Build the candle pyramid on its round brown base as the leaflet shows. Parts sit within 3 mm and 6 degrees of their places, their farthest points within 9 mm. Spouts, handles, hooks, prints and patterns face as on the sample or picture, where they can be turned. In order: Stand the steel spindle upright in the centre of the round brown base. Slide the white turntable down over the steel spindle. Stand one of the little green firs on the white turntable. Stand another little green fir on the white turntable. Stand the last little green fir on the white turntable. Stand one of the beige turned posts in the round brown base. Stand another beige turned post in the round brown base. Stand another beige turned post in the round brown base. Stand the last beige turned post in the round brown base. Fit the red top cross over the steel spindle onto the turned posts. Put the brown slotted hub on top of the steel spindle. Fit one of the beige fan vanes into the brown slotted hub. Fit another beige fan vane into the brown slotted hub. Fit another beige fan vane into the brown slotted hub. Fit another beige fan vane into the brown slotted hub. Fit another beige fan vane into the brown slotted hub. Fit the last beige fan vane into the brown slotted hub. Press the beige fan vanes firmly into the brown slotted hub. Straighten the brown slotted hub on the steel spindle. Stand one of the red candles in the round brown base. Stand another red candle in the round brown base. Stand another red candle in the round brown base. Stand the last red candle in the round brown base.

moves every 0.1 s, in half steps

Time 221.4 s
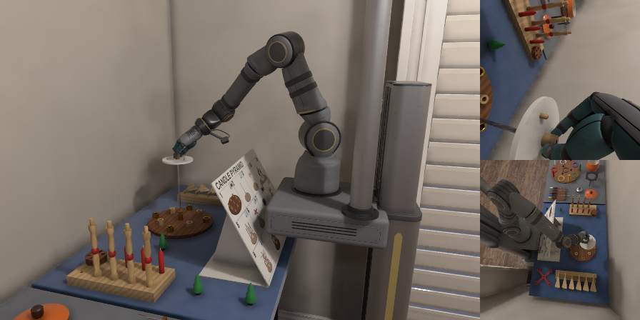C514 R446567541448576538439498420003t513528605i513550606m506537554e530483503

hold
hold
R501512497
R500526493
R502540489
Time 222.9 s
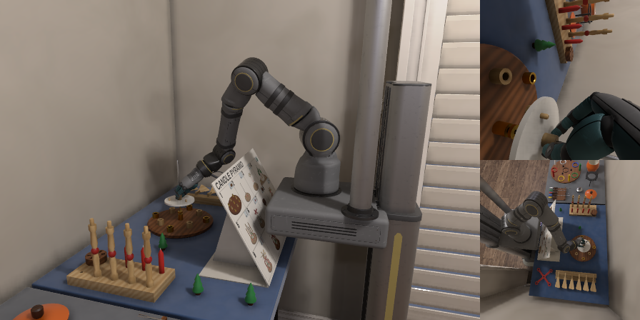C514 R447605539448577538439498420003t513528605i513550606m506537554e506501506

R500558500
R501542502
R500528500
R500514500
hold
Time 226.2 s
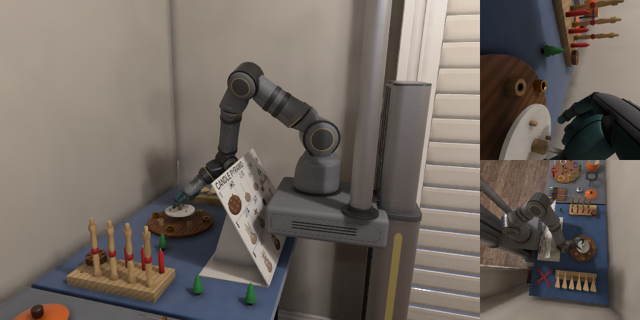C514 R449609536448577538439498420055t512500605i515580606m503554597e503504505

Ri505513497m502542516
Ri504505499m502525503
Rm501512499
hold
hold
hold
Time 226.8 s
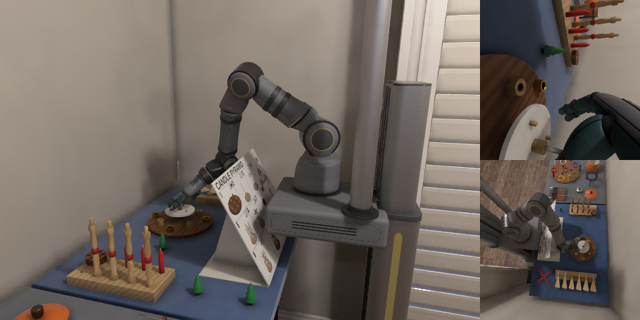C514 R449609536448577538439498420081t513490603i520589604m505589605e503504505

Re497506488
Re488516467
Re480528449
Re477536438
Re477544434
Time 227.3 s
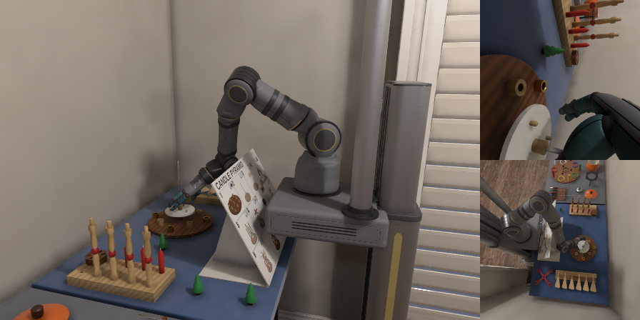C514 R449609537448577538439498420081t513490603i520589604m505590605e500508498

R495494489500502500500t500510501i500495501m500494500e487532439
R489488469499504498500t500515501i500489501m500488500e505506446
R476480439496510498500t500515500i500487500m500487500e525476447
R462468412494514494500t500512500i500489500m500488500e544454444
R453456392490520490500t500511500i500489500m500488500e560438442
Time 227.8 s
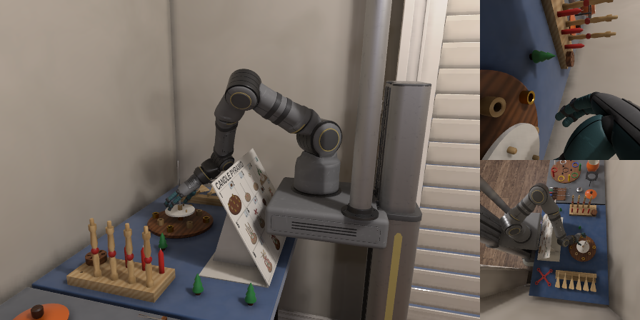C514 R445606527451578538435497424057t513506604i520575605m505576605e502508484

R453446380488524486500t499507500i500490500m500488500e572432449
R456440375486528483500t500505500i500496500m500495500e575432464
R462436373484530484500i500496500m500496500
R474432375482534483500t500504500i500499500m500499500
R484432376480534482500t500501500i500498500m500498500
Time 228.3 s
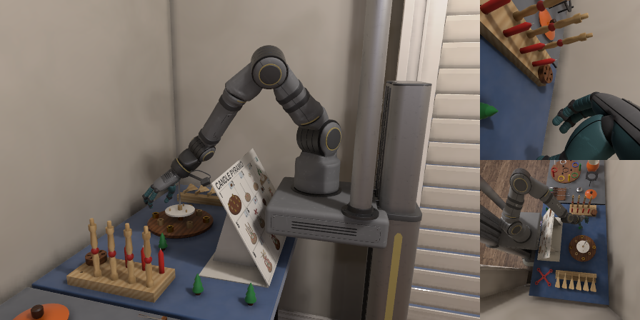C514 R436593499470588538420499440040t513514604i520566606m505566605e518493477

R498430376480536485500t500503500i500498500m500498500
R510430380479538487500t500499500i500499500m500499500
R532438379478538489500
R551448383478538489500
R574466387479536490500e550482492
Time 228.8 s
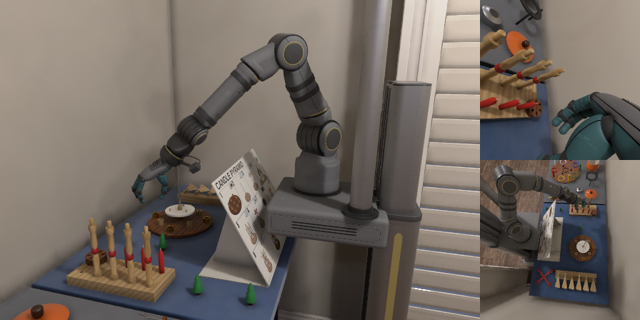C514 R441578470489595528406500466038t513514604i520565606m505564605e530485483

R591482395480536492500
R603500409479536495500
R609516419481538496500
R615532427484536498500
R616546436486534500500
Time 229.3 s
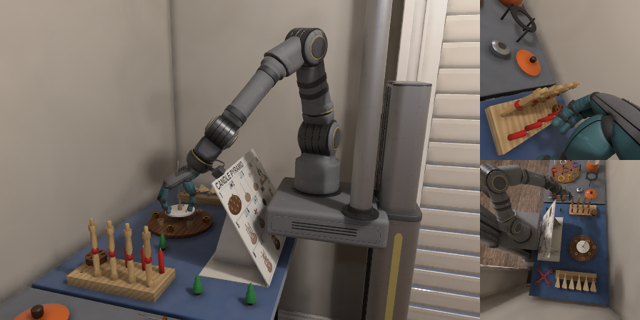C514 R464579448499599515400500494038t513514604i520565606m505564605e540482480

R616556443486532500500
R615566449486532500500
R613574453488530501500
R609582455489528502500
R601584460489524502500e530536424
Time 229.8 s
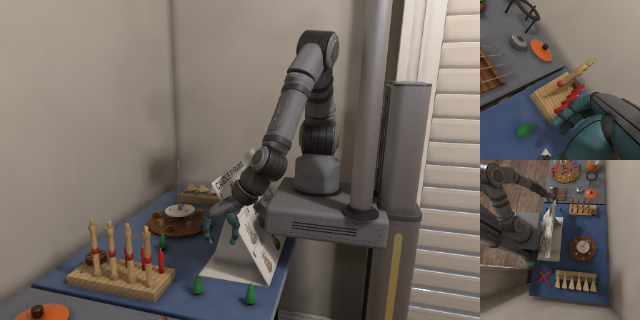C514 R491594435500600506402499517038t513514604i520565606m505564605e546485469

R589582467489520502500e533542427
R568568476491514501500e529538439
R545550484494510499500
R524530493
R511514498
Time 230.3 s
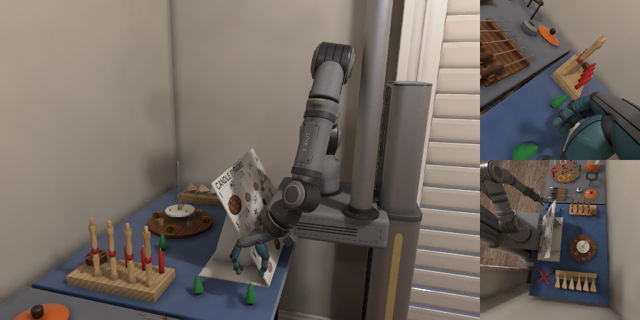C514 R505609429500600500404499528038t513514604i520565606m505564605e551493456

hold
hold
hold
R496518501
R493538500
R494554499
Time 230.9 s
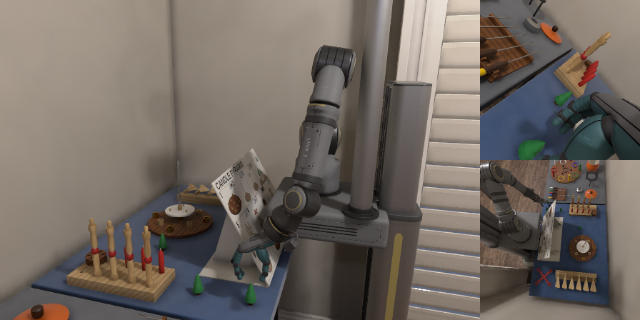C514 R505613429500600500404500528038t513514604i520565606m505564605e551496453

R496554501
R499548503
R499538503
R499524503
hold
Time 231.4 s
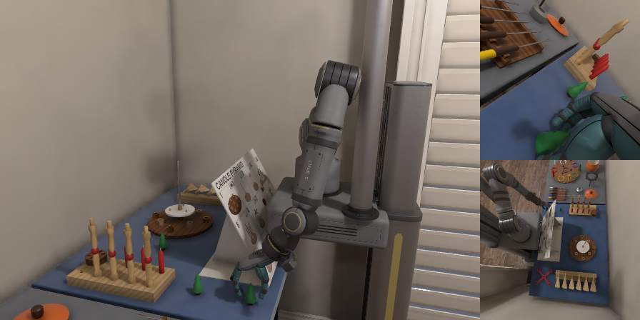C514 R505623429500600500404500528038t513514604i520565606m505564605e552504446

hold
hold
Rt500502500i500497500m500497500
Rt500505500i500495500m500495500
Ri500495500
Rt500504500i500494500m500495500
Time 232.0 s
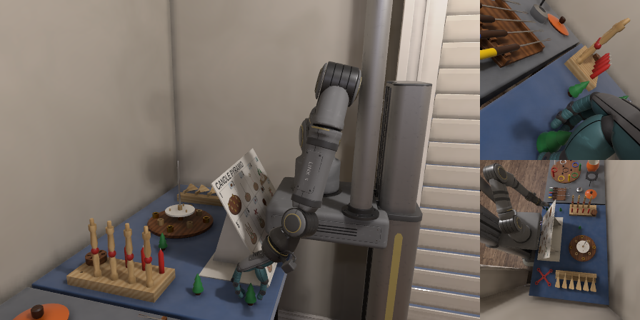C514 R505623429500600500404500528030t513518604i520560606m505560605e552504446

Rt500504500i500494500m500495500
Rt500504500i500494500m500495500
Rt500504500i500494500m500495500
Rt500504500i500494500m500495500
Rt500504500i500494500m500495500
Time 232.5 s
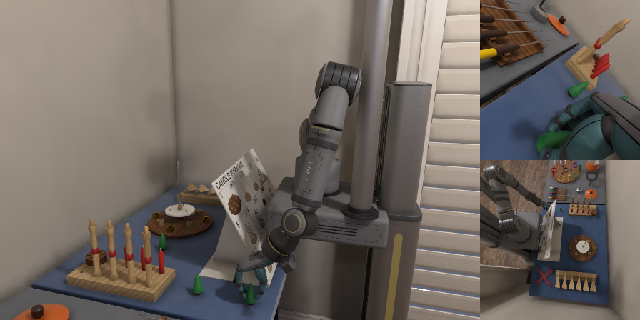C514 R505623429500600500404500528018t513522605i520552606m505553605e552504446

Rt500499500i500497500m500495500
Rt500504499i500497499m500499499
Rt501513497i499494498m500496498
Rt502522493i498491496m500493496
Rt502523492i498489496m500491496
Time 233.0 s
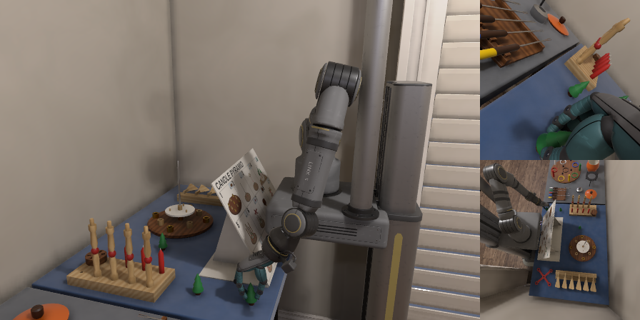C514 R505623429500600500404500528014t513524604i520550606m505552605e552504446

Ri498488495m500489495
hold
hold
hold
R492486503500502500500
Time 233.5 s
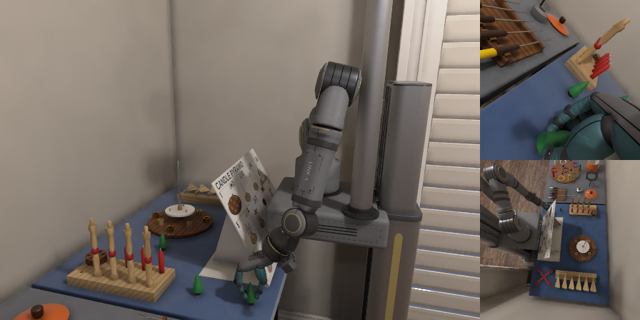C514 R505623429500600500404500528014t512525604i521549605m506552606e552504446

R481472508500506500500
R456458518500516500500
R428452529500528500500
R402444545503544501500t504521493i497489496m498488494
R387438557503556501500
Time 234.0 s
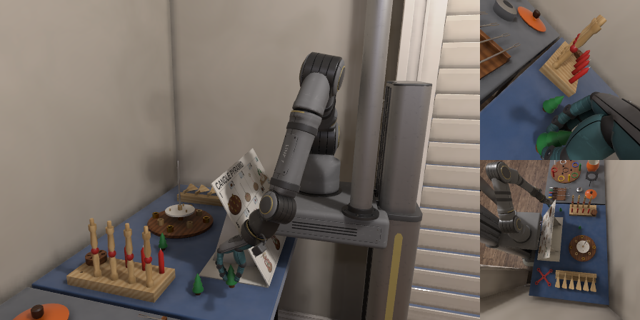C514 R491613434500600501412499547014t513525604i521549605m506552605e544499452

R386436570504564499500
R393440577504568499500
R404444582503570498500
R413450586503572498500
R421454590503572498500
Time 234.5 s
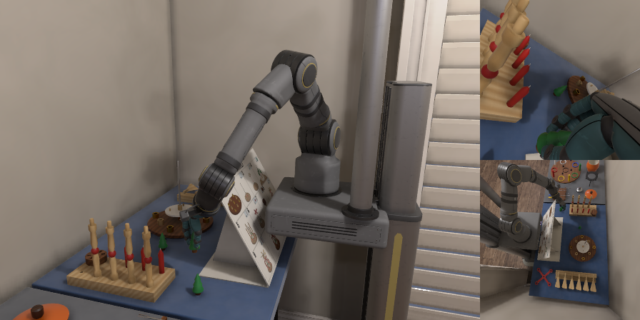C514 R468600452502600503450498586013t514525604i521550605m505552605e530497459

R429460594503570498500
R436462599502570499500
R444466606502570499500
R453470612500572500500
R458476620500570500500
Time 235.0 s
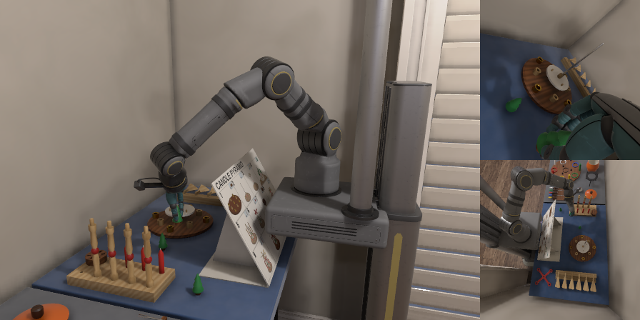C514 R455592475505600502504498600013t514525604i521550605m505552605e518501466

R468482628498570501500
R474490636499570503500
R485498645499568503500
R493508650499564503500
R504520652499552503500
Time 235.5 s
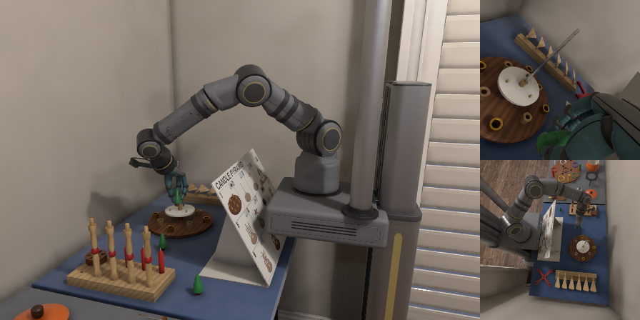C514 R450591507504600499555499584013t514525604i521550605m505552605e506506477

R511532647501540504500
R513544634501522504500
R512554615
R508550579501502502500
R503540547
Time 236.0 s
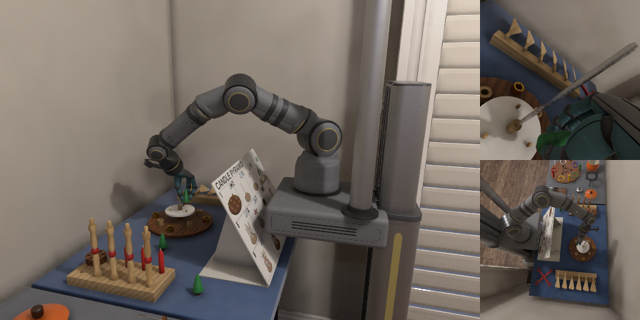C514 R453602533502600499566500575013t514525604i521550605m505552605e499512488

R499524520
hold
hold
hold
R499504498503500493500
R499512496507500488500
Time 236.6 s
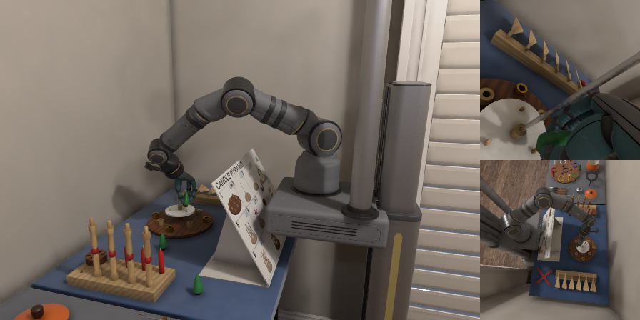C514 R452604534502600499566499575013t514525604i521550605m505552605e497515489

R499518496507500488500
R501520497506500494500i497488496m500487494
R503520498506500501500
R505520497508500509500
R505518497508500512500
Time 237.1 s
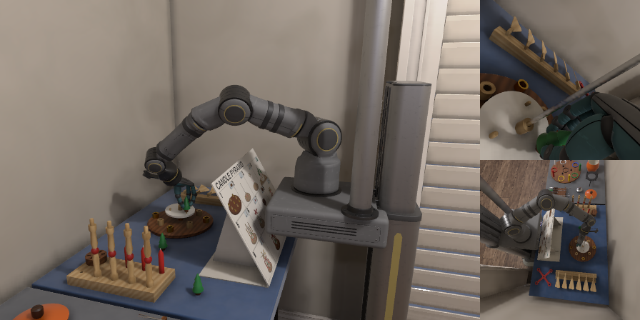C514 R453609533506600505566493575013t514525604i521549606m505551605e496519487

R504516499508500512500
R503514501
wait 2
R499506503500500500500
hold
Rt502516495i497491497m500491496
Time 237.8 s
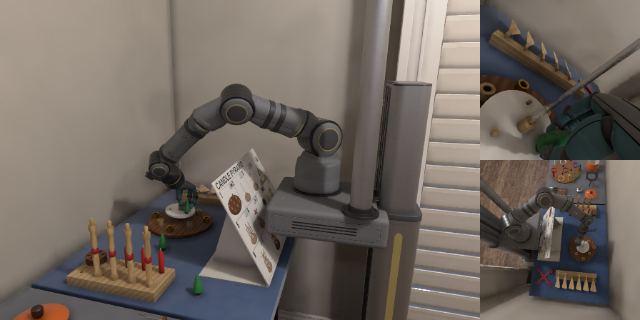C514 R453610533500600509566493575013t514525604i521549606m505551605e496519485

R500502500t501505499i499497499m500497499
R500498500t500499500i500501500m500501500
Rt500499500
Rt500498500i500502500m500502500
Rt500498500i500502500m500503500
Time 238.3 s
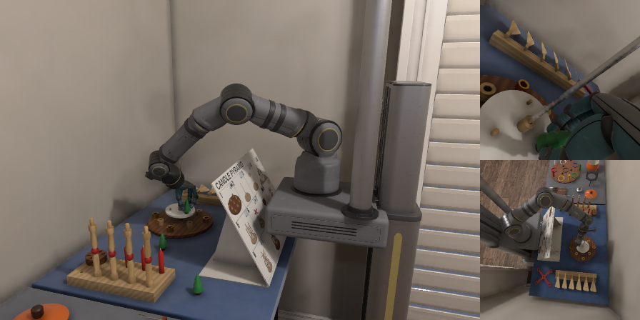C514 R453610533500600509566493575018t514522605i521552606m505553606e497518485

Rt500495500i500507500m500506500
Rt499490500i499514499m500510500
Rt499493500i499511499
Rt499497500i499506500
hold
R500496500t500499500i500501500m500501500
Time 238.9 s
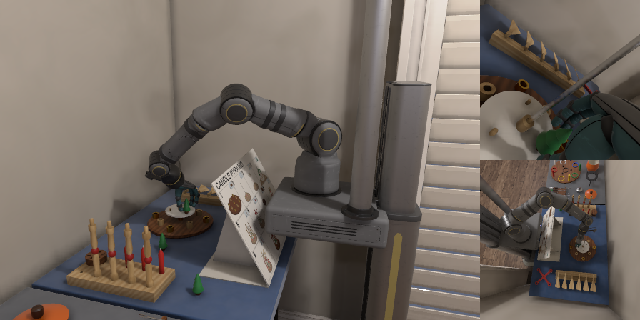C514 R453610533501600509566493575037t513515605i520564606m505564606e497518485

R500480500t500499500
R501460497
R501446497
R500444493
R500452476500496500500
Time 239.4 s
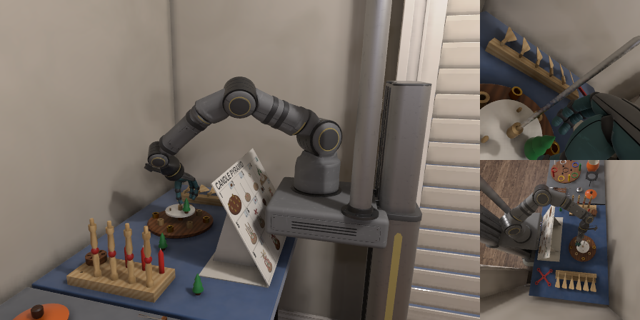C514 R453602532500600509566493575038t513514605i520565605m505564606e499513484

R502462450500490500500
R505474415499482498500
R506484385497474499500
R506494366496466498500
R507502357496462498500
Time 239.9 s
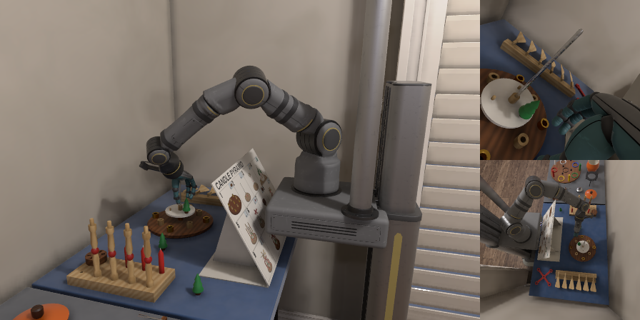C514 R454596512499600507553494584038t513514605i520565605m505564606e506506475

R507508357496458498500
R511512355496454498500
R519516357494452499500
R530516359494450499500
R541514364494452499500
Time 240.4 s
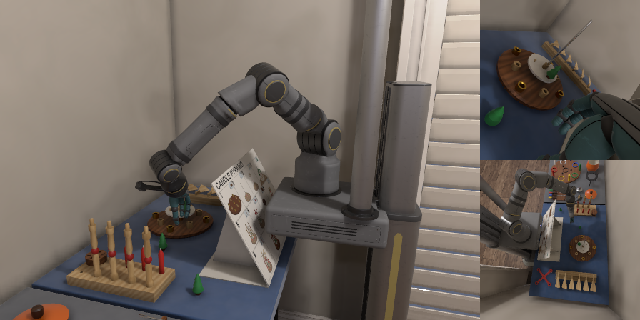C514 R457599478499600504520496598038t513514605i520565605m505564606e516505464

R550514367496452498500
R556516368496454498500e541496468
R558520371496458498500
R553526382496466498500
R545534399496472498500
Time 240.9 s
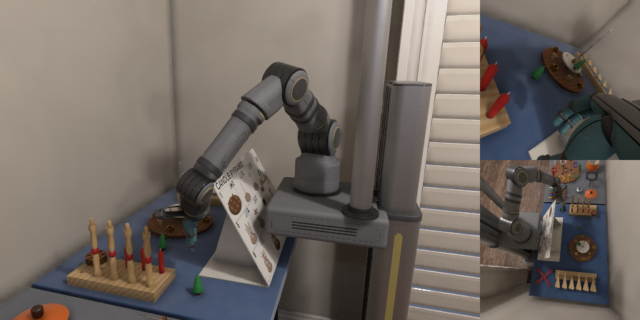C514 R470603448499600501485499599038t513514605i520565605m505564606e525505455

R531536431496482498500
R516532463497490499500
R505520487499496498500
hold
hold
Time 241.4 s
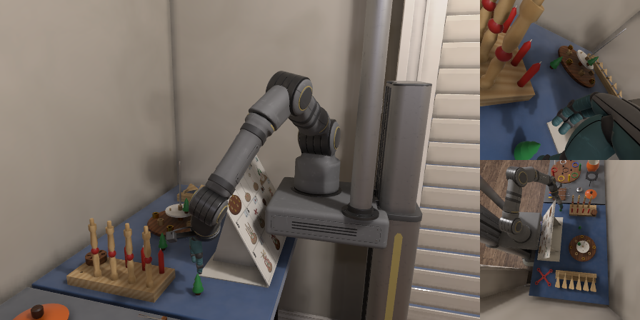C514 R474609438500600500476500597038t513514605i520565605m505564606e526509451

hold
R498518501
R496540501498500501500
R496554501
R497556502
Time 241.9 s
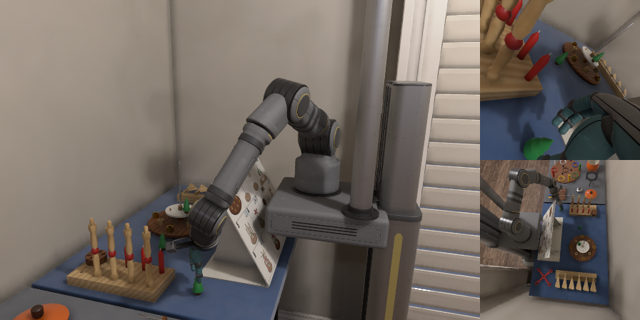C514 R473616438500600500477500597038t513514605i520565605m505564606e525513449

R498548501
R499540503
R499524503
hold
hold
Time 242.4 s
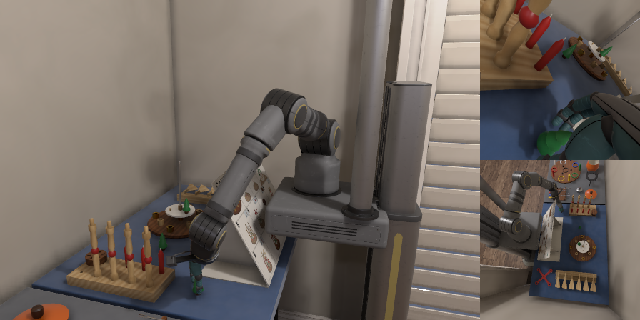C514 R473623438500600500477500597038t513514605i520565605m505564606e524519447

hold
Rt500503500i500497500m500496500
Rt500505500i500495500m500494500
Rt500505500i500495500
Rt500505500i500495500m500494500
Rt500505500i500495500m500494500
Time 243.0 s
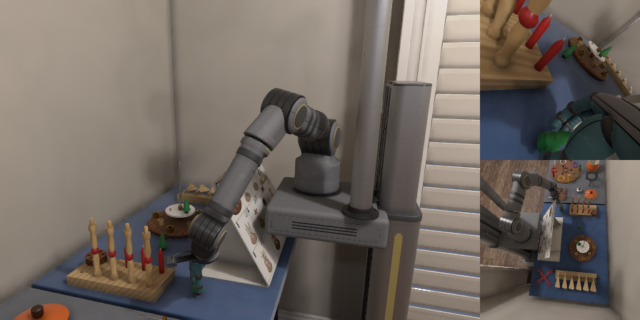C514 R473623438500600500477500597026t513519605i520559605m505557606e524519447

Ri500495500m500494500
Rt500505500i500495500m500494500
Rt500505500i500495500m500494500
Rt500500499i500495500m500498499
R500500500t500499500i500494500m500499499
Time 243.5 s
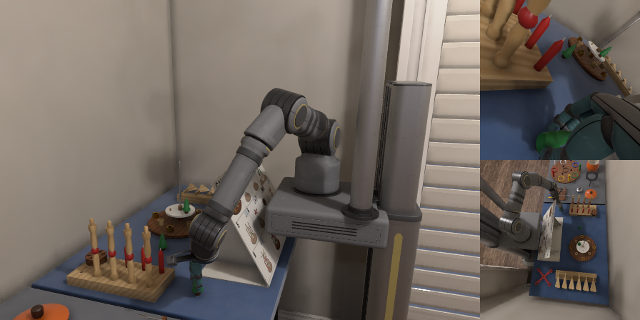C514 R473623438500600500477500597017t513522605i521552606m505552606e524518447

Rt500503499i499499499m500497498
Rt501513497i499497498m500494498
Rt502520495i499495498m500491497
Ri499494498
Rt501517495i499493498m499490496
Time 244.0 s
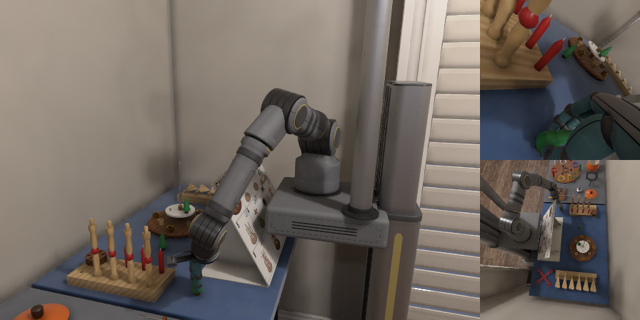C514 R473623438500600500477500597015t513525604i520552605m506552606e524519447

Rm499489495
hold
Rt501518494i498492497m499488494
hold
Ri498491497
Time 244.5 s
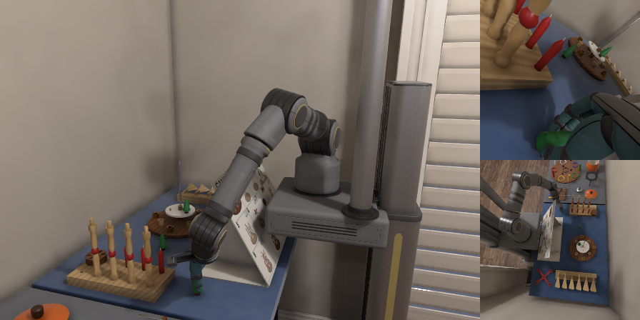C514 R473623438500600500477500597014t513525604i520551605m505552606e524519447

Rt502519493
Rm499488494
R496488505t502520493m499487494
R490468507500498500500
R476440518500492500500t501520493i498490497
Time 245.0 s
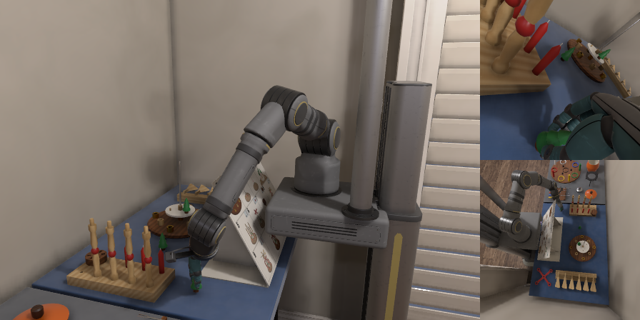C514 R472620439500600500476500597014t513525604i520551605m504551606e524517448

R458416538499484498500i498490496
R441402562496476498500t501521492
R428402583495470496500
R423410600494466494500
R424418612493462493500
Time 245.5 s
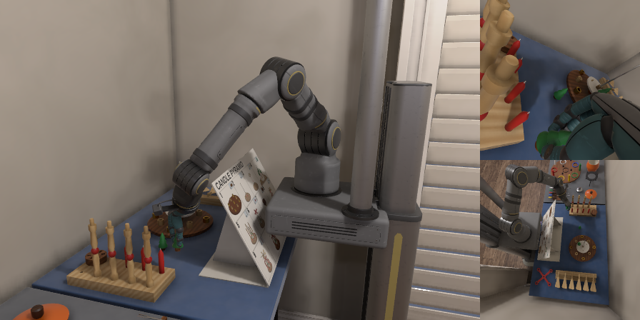C514 R458599455503600496456505590013t513525604i520551605m504551606e524501460

R427428620492458491500
R428438626493456493500
R432448631496454493500
R435456636497452495500
R440464640499452496500
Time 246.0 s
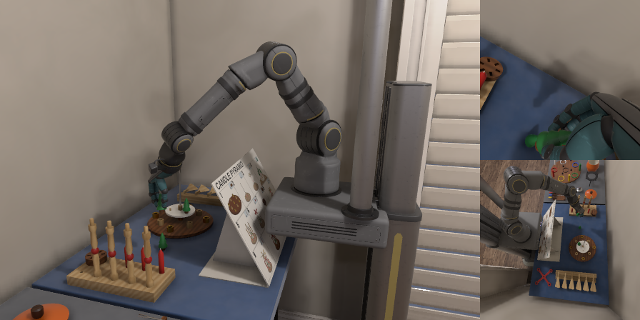C514 R442587484511599494428512568013t513526604i520552605m504551606e521491479

R445470644502452499500
R450478647504450502500t500520492
R457484650503450505500
R465494652503452508500
R476504649502456511500
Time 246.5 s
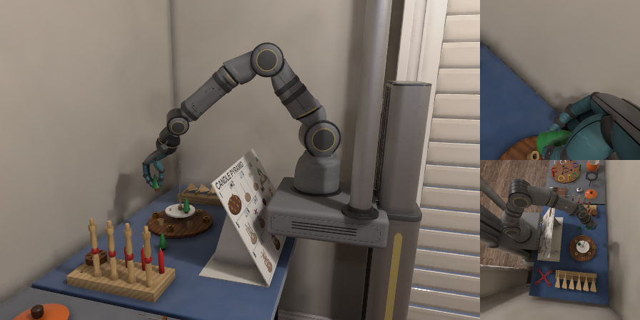C514 R432583517510600500407509536013t512525604i520551605m504551606e517489499

R489514648503458512500
R504524645503462512500
R526538635502466513500
R550550613501468512500
R572562577500472510500
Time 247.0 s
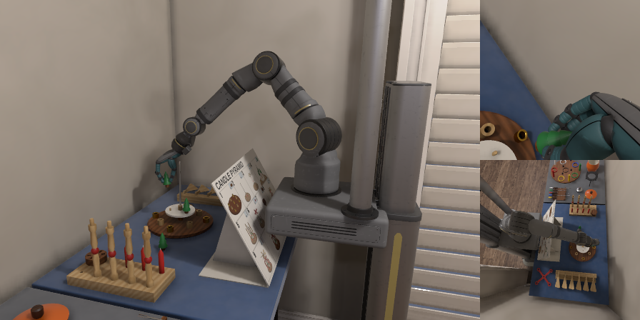C514 R436591546500600503400500509013t512525604i520551605m504551606e521495529

R583568538500476507500
R575566507501482504500
R552556494499488503500
R524538493500492500500
R511520498500496500500
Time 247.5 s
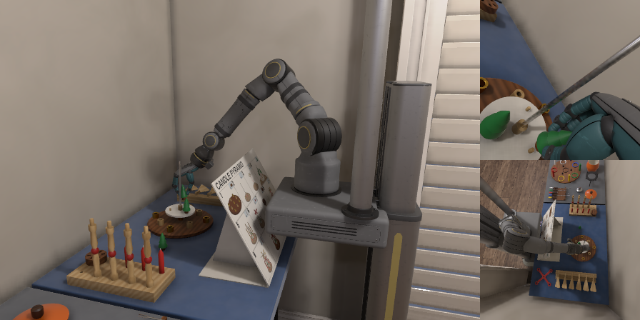C514 R448603548497600503400497497013t512525604i520551605m504551606e530501543

hold
hold
hold
R500502500507500507500
R501504497516500513500
R504506495518500517500
